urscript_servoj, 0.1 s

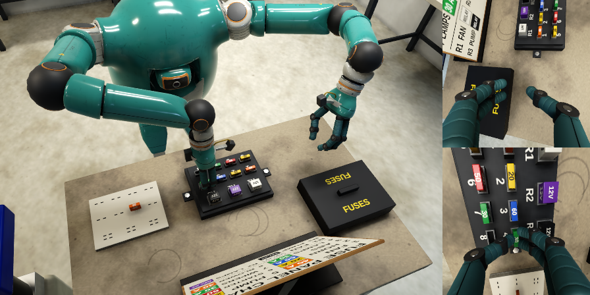R joints 130 44 -99 99 -77 70 -101, 496 -20 59, 11 0 -99, 99 -2 11, 2, tips 0 -10 144, 12 9 146, -12 9 146. L joints 83 87 -41 98 -71 81 -145, 536 291 148, 21 -39 -90, -98 -5 -20, 32, tips 0 25 146, 12 -24 147, -12 -24 147. Torso joints 413. Base. Camera 948 -156 814, -57 23 -79, 35 94 1
servoj([2.2694, 0.7665, -1.7259, 1.7211, -1.3400, 1.2271, -1.7554]) # right
rq_move(251) # right
set_thumb([0.000, -0.010, 0.144]) # right
set_index([0.012, 0.009, 0.146]) # right
set_middle([-0.012, 0.009, 0.146]) # right
servoj([1.4431, 1.5138, -0.7188, 1.7108, -1.2378, 1.4096, -2.5388]) # left
rq_move(191) # left
set_thumb([0.000, 0.025, 0.146]) # left
set_index([0.012, -0.024, 0.147]) # left
set_middle([-0.012, -0.024, 0.147]) # left
set_torso([0.413])
set_base([0.000, 0.000, 0.0000])

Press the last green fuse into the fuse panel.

servoj([2.2719, 0.7687, -1.7226, 1.7205, -1.3362, 1.2334, -1.7588]) # right
rq_move(255) # right
set_thumb([0.000, 0.023, 0.122]) # right
set_index([0.012, -0.020, 0.129]) # right
set_middle([-0.012, -0.018, 0.130]) # right
servoj([1.4445, 1.5150, -0.7179, 1.7118, -1.2373, 1.4105, -2.5378]) # left
rq_move(190) # left
set_base([0.000, 0.000, -0.0001])
